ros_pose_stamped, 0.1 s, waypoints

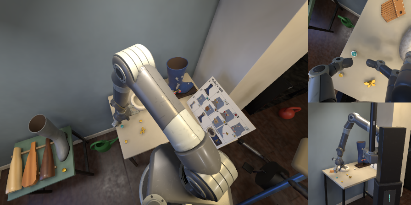R 395 423 74, 3 14 -99, 80 -60 -6, 34, tips 0 -29 158, 30 125 157, 0 28 160, -30 125 157. Base. Head 5 59. Camera 8 163 1004, 51 4 -86, 9 -100 0
pose: {position: {x: 0.3948, y: 0.4228, z: 0.0743}, orientation: {x: -0.893, y: -0.445, z: -0.043, w: 0.057}}
gripper: {position: 0.0340}
thumb: {thumb_x: 0.0000, thumb_y: -0.0295, thumb_z: 0.1581}
index: {index_x: 0.0303, index_y: 0.1252, index_z: 0.1565}
middle: {middle_x: 0.0000, middle_y: 0.0278, middle_z: 0.1604}
ring: {ring_x: -0.0303, ring_y: 0.1247, ring_z: 0.1571}
base: {forward: 0.0000, left: 0.0000, turn_left: 0.000}
head: {pan: 0.087, tilt: 1.028}

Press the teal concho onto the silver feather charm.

pose: {position: {x: 0.3806, y: 0.4365, z: 0.0588}, orientation: {x: -0.885, y: -0.465, z: -0.010, w: 0.012}}
gripper: {position: 0.0339}
thumb: {thumb_x: 0.0000, thumb_y: -0.0296, thumb_z: 0.1582}
index: {index_x: 0.0303, index_y: 0.1253, index_z: 0.1562}
middle: {middle_x: 0.0000, middle_y: 0.0280, middle_z: 0.1603}
ring: {ring_x: -0.0303, ring_y: 0.1246, ring_z: 0.1571}
base: {forward: 0.0004, left: 0.0000, turn_left: 0.001}
head: {pan: 0.084, tilt: 1.026}
